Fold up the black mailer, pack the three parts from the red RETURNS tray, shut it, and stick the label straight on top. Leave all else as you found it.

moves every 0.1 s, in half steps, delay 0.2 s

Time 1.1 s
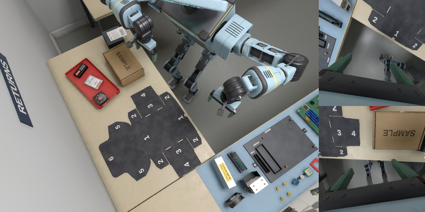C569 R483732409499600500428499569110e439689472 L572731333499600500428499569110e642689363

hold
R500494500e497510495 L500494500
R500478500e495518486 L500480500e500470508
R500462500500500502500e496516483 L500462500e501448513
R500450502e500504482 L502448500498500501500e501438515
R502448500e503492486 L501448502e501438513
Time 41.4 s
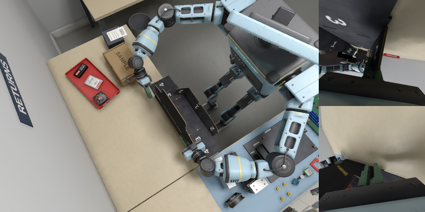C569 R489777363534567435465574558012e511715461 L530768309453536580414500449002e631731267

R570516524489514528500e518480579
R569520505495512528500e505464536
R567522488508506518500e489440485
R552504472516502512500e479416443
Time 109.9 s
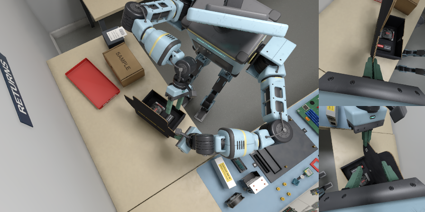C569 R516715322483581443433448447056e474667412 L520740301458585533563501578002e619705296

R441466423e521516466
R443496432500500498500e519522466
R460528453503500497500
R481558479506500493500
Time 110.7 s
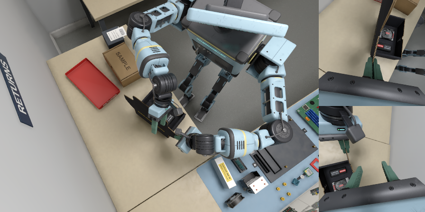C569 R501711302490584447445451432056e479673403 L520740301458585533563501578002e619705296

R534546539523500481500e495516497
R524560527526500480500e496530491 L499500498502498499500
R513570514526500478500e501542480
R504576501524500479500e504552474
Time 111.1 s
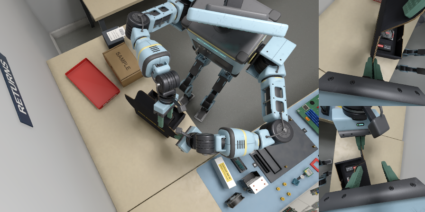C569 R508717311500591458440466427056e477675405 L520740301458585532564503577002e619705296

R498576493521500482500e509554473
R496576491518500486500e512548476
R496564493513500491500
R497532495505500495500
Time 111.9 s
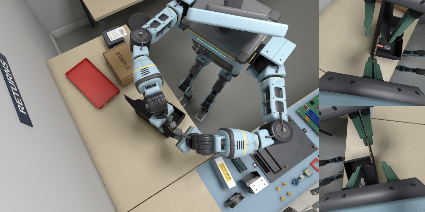C569 R509739312519596481437497423056e479689397 L520740301458585532563502578002e619705296

R497502497500500502460
R495498497498500501462
R497498497
hold
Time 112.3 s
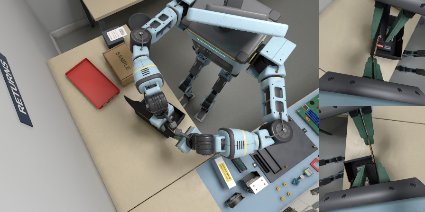C569 R509740312518597482437497422024e479689397 L520740301458585532563501578002e619705296

hold
hold
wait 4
R500498498498500501532
hold
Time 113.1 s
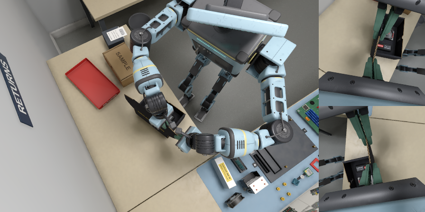C569 R509740312518597482437498423008e479689397 L520740301458585532564503577002e619705296

hold
R498502500
hold
hold
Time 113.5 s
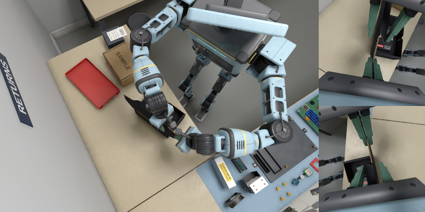C569 R509739312518596481437497423040e479689397 L520740301458585532563502578002e619705296

R499474504
R502422515
R484400533499500498500e482448533 Le500502500
R451422558495498495500e450462560
R420460575494498490500e426492583
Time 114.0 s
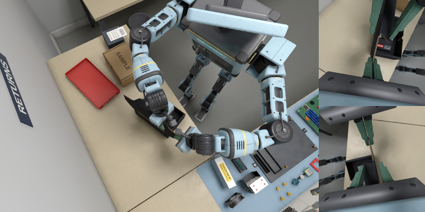C569 R509732313518596481437497423040e479686398 L520740301458585533563501578002e619705296

R402484579491500487500e418516597
R398498580491500485500e426524599
R400500580491498485500e438526600
R400500580491498487500
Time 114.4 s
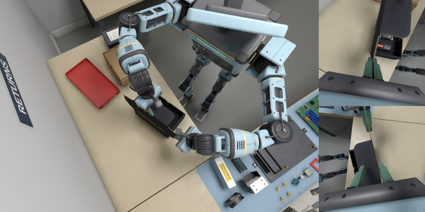C569 R493721327524594476437496423040e465683415 L520740301458585532563502577002e619705296

R398500580491500487500
R397502575491500485500 L500500500
R397512573489500485500e477528577
R425534554492500490500
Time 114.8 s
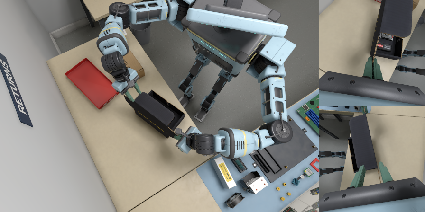C569 R471721344533589470437497423040e453689437 L520740301458585532563502578002e619705296

R473564518497500495500
R512584484
R530586470
R527564474e502522484
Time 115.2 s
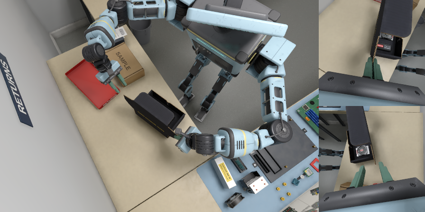C569 R455729355540585465437498423040e449696449 L520740301458585532563502577002e619705296

R514532487e501506494
hold
hold
hold
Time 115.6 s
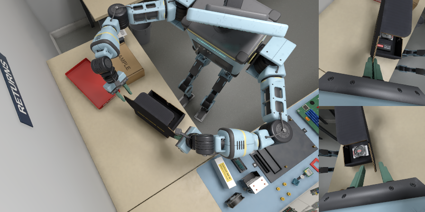C569 R460742350540585466437499423040e449701446 L520740301458585533563501577002e619705296

hold
R484464517
R473434533500504500500
R492460549506526501500
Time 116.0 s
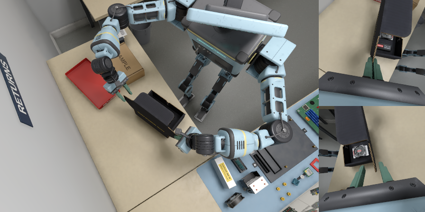C569 R460742350540585466437498423040e449701446 L520740301458585532563502577002e619705296

R520506561514552503500e495482585
R534528562516564504500e499482586
R537530550516568502500e503482563
R538534536518570502500
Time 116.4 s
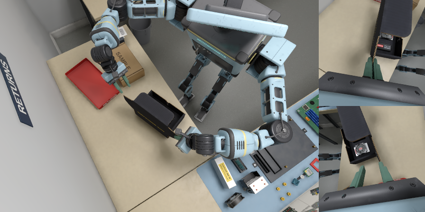C569 R459735360531587462423501437040e448697458 L520740301458585533563502577002e619705296

R539536524517570504500
R540536514517570504500
R537536507517572504500
R536544497518574502500e500484432
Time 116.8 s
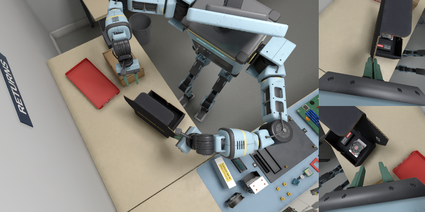C569 R467742369509592462401502483040e449694467 L520740301458585532563502577002e619705296

R534552488518576502500
R528566478517572504500
R519584466515562506500
R511576472510542502500
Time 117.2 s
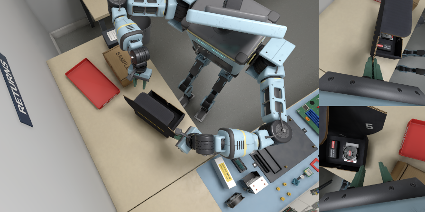C569 R475751369489596475407499537040e449692453 L520740301458585532563502578002e619706295

R505542487
R500518498500504500500
R498522500
R498528500
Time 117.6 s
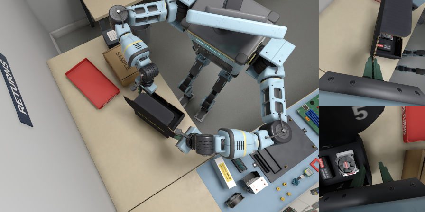C569 R479764363480597487423493564039e452696438 L520740301458585533563502577002e618706295

R498534501
R498536501
hold
hold
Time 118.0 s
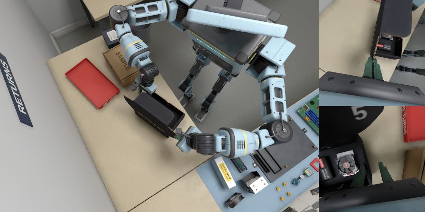C569 R479765363480597486423494564039e452697438 L520740301458585532563502578002e619706295

R498514501
R497490505502496500500
R493450521496474499500
R486412538488448499500
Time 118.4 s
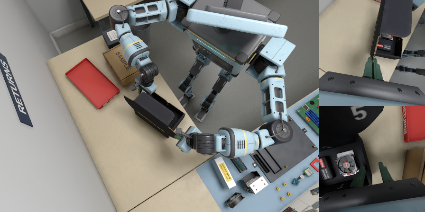C569 R479765363481597486423494564039e451697438 L520740301458585532563502578002e619706295

R477414535484432498500e488474606
R468432521483426496500e494490598
R464446505483426496500e499504580
R459454498483428496500
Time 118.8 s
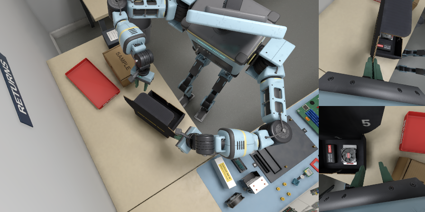C569 R475751369488596474407498536040e449692454 L520740301458585532563502577002e619706295

R460462494483428496500
R461464484483428496500
R461460474482428498500e496528483
R463464460482426498500e494536449
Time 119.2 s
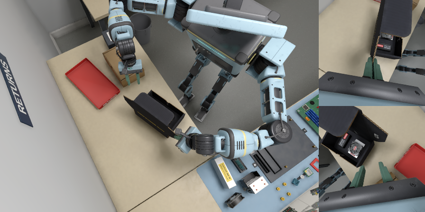C569 R467740370509592462402503482040e449695468 L520740301458585533563502577002e619705295

R463472441482428498500
R472486431484436498500
R499532438490462500500
R524568452
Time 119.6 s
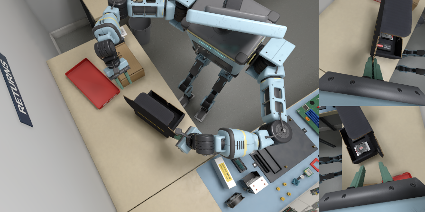C569 R459733363531587461421501439040e448700458 L520740301458585532563502578002e619706295

R520552476
R506516493
R500502500500500502500
hold
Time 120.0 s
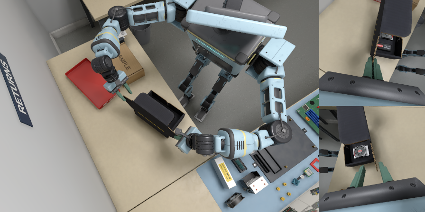C569 R460742351540584465437498422040e449706447 L520740301458585533563502577002e619706295

R498500500500500500460
R494500492500498500500
R491500487500496500500
R492500490
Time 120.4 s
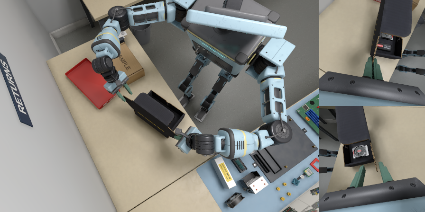C569 R460742351540585464437497422034e449706447 L520740301458585532563502577002e619706295

R499500498500504500500 L500500502500494500500
R505500503500528500500e495492530 L500500506500468502500
R509502506500554500500 L501500511500442502500
R515504508500566500500e493480560 L500500516500430502500
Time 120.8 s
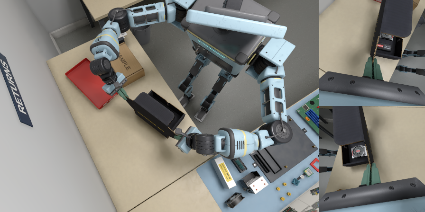C569 R459742349541585465438498422002e450706444 L520740301458585532563502578002e619706295

R517504506500570500500e496476549 L497502520500430502500
R516506500500570500500e499480529 L493500521500432502500
R518506494500568500500e500482508 L487502519500432502500e481492501
R516508492502568500500e500486490 L483502518500434502500e458518502
